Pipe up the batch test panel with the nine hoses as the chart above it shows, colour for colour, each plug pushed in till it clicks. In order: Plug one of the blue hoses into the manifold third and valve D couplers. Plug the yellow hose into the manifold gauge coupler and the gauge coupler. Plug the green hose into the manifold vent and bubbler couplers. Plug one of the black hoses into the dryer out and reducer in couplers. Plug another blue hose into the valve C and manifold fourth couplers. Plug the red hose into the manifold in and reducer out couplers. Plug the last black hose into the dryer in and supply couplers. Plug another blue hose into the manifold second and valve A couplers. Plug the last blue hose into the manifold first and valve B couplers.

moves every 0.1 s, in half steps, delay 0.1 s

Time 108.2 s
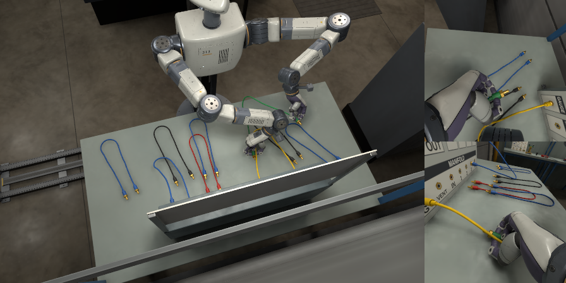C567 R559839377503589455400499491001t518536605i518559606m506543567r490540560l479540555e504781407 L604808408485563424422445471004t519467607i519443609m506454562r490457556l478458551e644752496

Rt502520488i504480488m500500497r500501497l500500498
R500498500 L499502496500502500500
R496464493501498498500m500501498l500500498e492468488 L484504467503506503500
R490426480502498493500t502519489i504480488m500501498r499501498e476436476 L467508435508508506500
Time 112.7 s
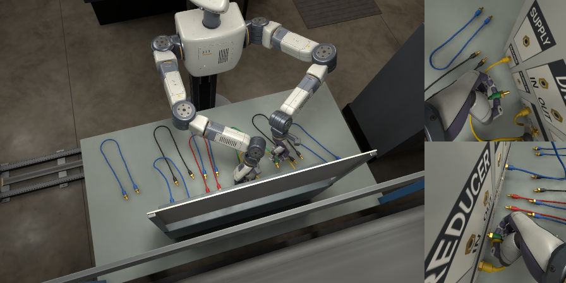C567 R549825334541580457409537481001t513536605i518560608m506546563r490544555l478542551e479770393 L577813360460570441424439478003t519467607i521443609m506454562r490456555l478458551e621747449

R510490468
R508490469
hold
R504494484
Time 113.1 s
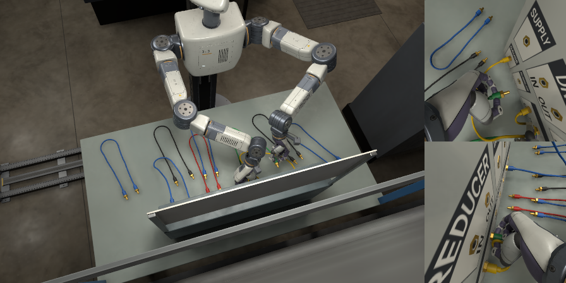C567 R549824333541578453409537482001t511537605i518560608m506546563r490544555l478542551e480771393 L577813360460570441424439478003t519467607i521443609m506454562r490456555l478458551e621747449

R502496491
R500498500
R497500505 Lt502492496
R498500507
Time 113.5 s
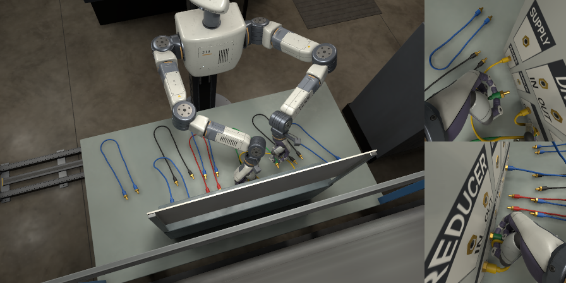C567 R549825333542578452409537481001t512536605i518560608m506546563r490544555l478542551e479771393 L577814360460570441424439478003t519467607i521443609m506454562r490456555l478458551e621747449

R497498505
hold
hold
R499498502
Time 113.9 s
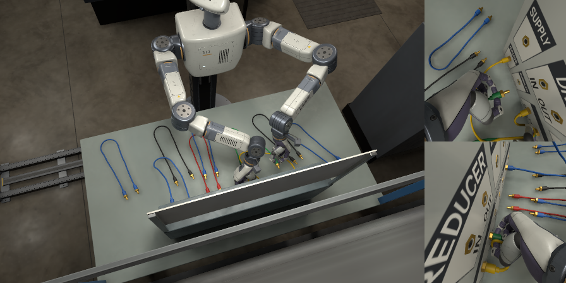C567 R549825333542578453409537481001t513536605i518560608m506546563r490544555l478542551e478770393 L577814360460570441424439478004t520468607i521443609m506454562r490456555l478458551e621747449

hold
hold
hold
R500498500500500500500
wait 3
Ri505478485
Rt506514492i503484490m500499502r500499502l501500501
Rt505502499i501497496m500499506r500498506l501499503
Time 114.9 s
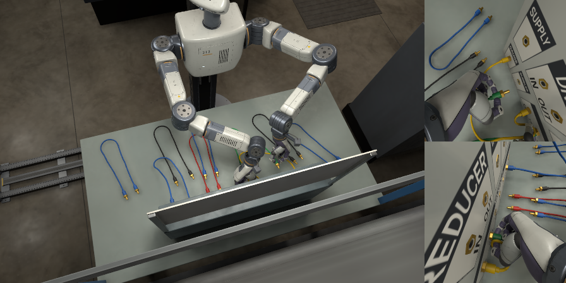C567 R549825333542578453409537481001t513536605i518560608m506546563r490544555l478542551e478771393 L577814360460570441424439478004t520468607i521443609m506454562r490456555l478458551e621747449

Rt504492502i499507499m500498508r500498507l501497506
R500498500t503491502i498508499m500500507r500498509l501498507
Rt503489502i498508500m500500506r500499507l500499506
Rt504492500i499504501m500500504r500499507
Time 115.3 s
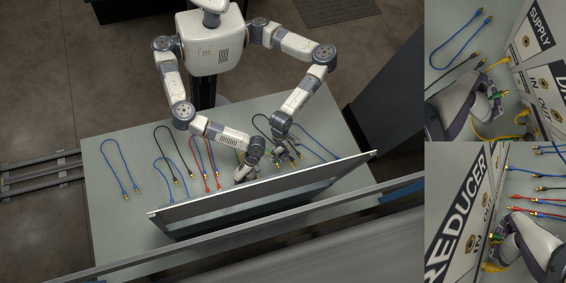C567 R549824333542578453409537481009t515530607i518565607m506544570r490541562l479539556e478770393 L577814360460570441424439478004t520468607i521443609m506454562r490456555l478458551e621747449

Rt504495499i500501500
Ri500499500
hold
R498502501t503500500r499501502 L501504498501500498500
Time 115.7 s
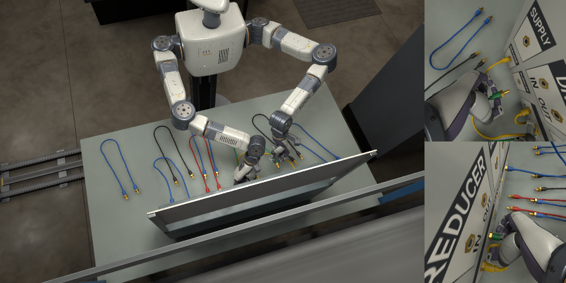C567 R549824334542578453409537481018t517523606i517568608m506544574r490539567l478539560e478770393 L577814360460570441424439478004t520468607i521443609m506454562r490456555l478458551e621747449

R486484525t503501500 L504520493506498486500
R474466547t503502500 L506536486513498473500
R476464548505496490500r500501500 L505544482518498468500t501491495i501515489
R486472539511492480500t500502500 L508542479516498468500
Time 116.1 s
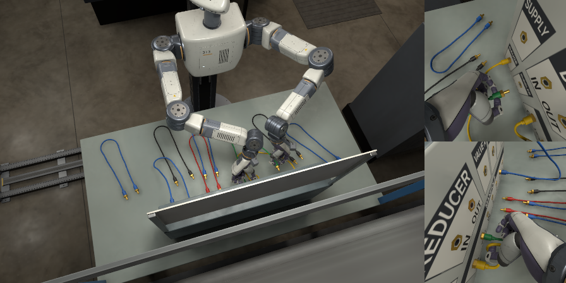C567 R546820340543577453410538480016t519524606i517568608m506544574r489540569l478539560e473768391 L579819358470579446417450474004t520468607i521443609m506454562r490456555l478458551e617747445

R493480533514488477500r500500498 L512532469508498479500t501492495i501514490
R499482532516488477500 L514522461t500492496i502513492
R501482531516488477500t500502500r500500498 L509512474
R498482528513488480500t500502499 Lt499491495i502514491
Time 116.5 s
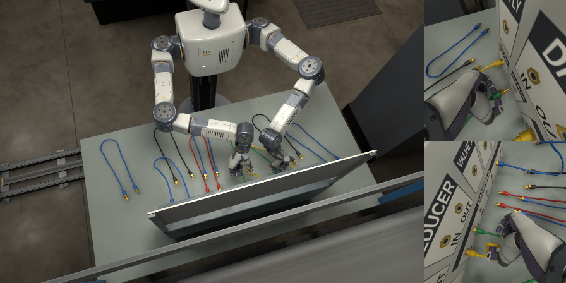C567 R546816348558574465419554479016t518525607i517568608m506544574r490540567l478539560e461767389 L582826351481585450412462470004t521468607i521443609m506454562r490456555l478458551e607750436

R497486518507492488500
Rt500502498 Lt500492496
R497494503501500498500 Li503513492
Rt499502498
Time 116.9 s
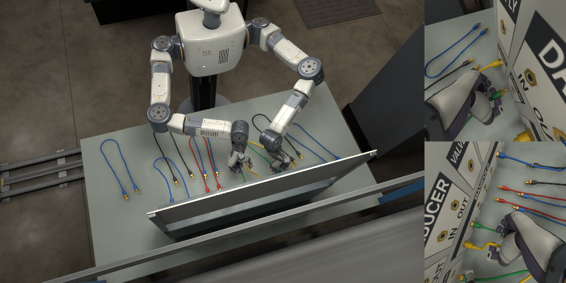C567 R546814351565571471424561478015t518526607i517568608m506544574r490540566l478539560e456768389 L582826351480584450412462471004t521468607i518444608m506454562r490456555l478458551e607751436

R496494501
L498498501
hold
Lt498492495
Rt501500498
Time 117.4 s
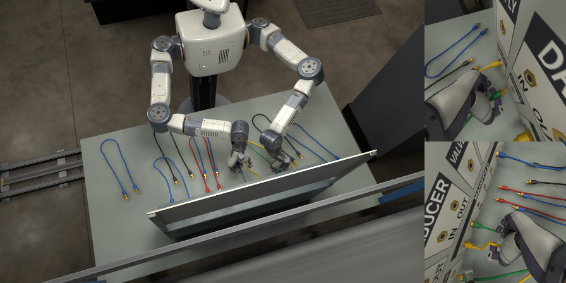C567 R546814351565571471424561478014t517527607i517568608m506544574r490540566l478539560e455768389 L582826351481584450412462471004t521468607i518444608m506454562r490456555l478458551e607751436

hold
L497498503
hold
Rt501501499
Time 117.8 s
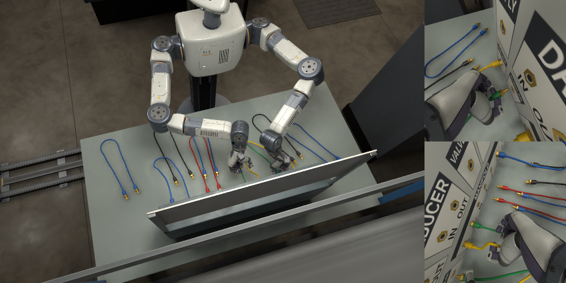C567 R546814351565571471424561478015t517526606i517568608m506544574r490540566l478539560e455768389 L582826351480584450412462471004t521468607i518443608m506454562r490456555l478458551e607751436

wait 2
L498496499
L496494495499504498500
L496494493499506498500
L500496492
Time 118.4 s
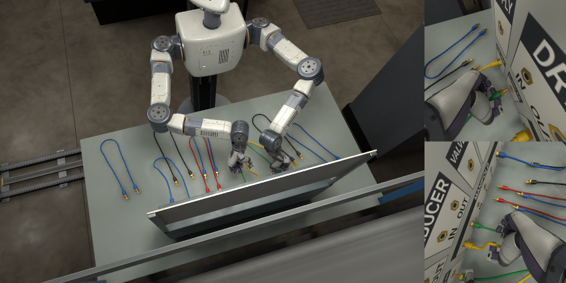C567 R546814351565571471424561478014t517526606i517568608m506544574r490540566l478539560e455768389 L581825350480584450411463472004t521468607i518443608m506454562r490456555l478458551e606751435

L502498491498502501500t497492496
L501498489
L504498491
L506496492
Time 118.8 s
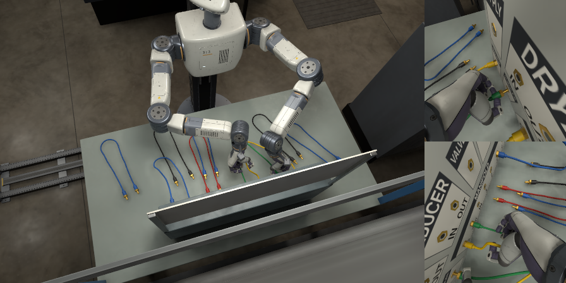C567 R546814351565571471424561478014t517526606i517568608m506544574r490540566l478539560e455768389 L582825348479584450411462474004t519468607i518443608m506454562r490456555l478458551e606751435

Rt500501499 L508496493t499490494i503515490
L505496494t500487492i504517488
Lt500485491i504519487
Lt501483490i504521485
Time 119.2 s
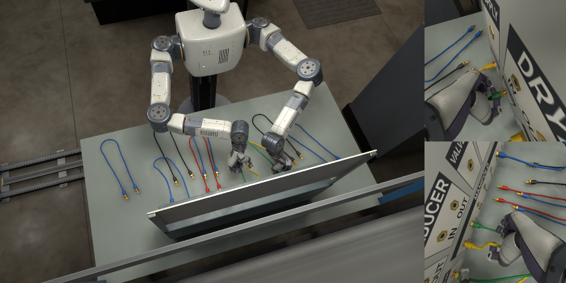C567 R546814351565571471424561478014t517526607i517568608m506544574r490540566l478539560e455768389 L583825347479584450411462474004t518468607i519443608m506454562r490456555l478458551e606752435

Lt501481488i505522483
L499498496499500498500t502480488i505523482
L500496492493498496500
L501496487484494494500i505523483
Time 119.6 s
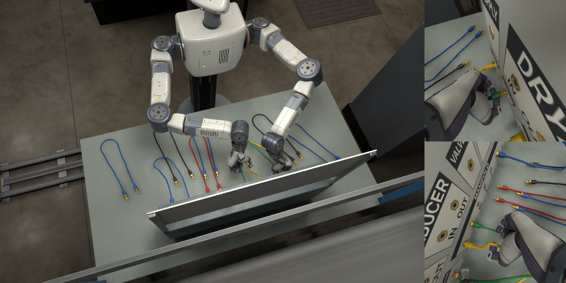C567 R546814351565571471424561478014t517526607i517568608m506544574r490540566l478539560e456768389 L583825347480584450411463473003t518467606i519443608m506454562r490456555l478458551e605752435

L503494480477492494500
L504494476477492494500
L506490469484494496500
L507490465
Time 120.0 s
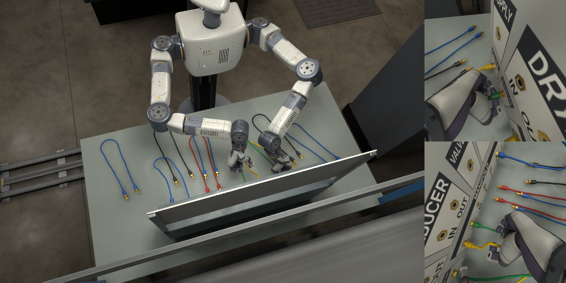C567 R546814351565571471424561478014t517526607i517568608m506544574r490540566l478539560e456768389 L584825345486578439411463473003t517466606i518443609m506454562r490456555l478458551e605752434

L504490470
hold
Rt500501498 L501492483
L499494490
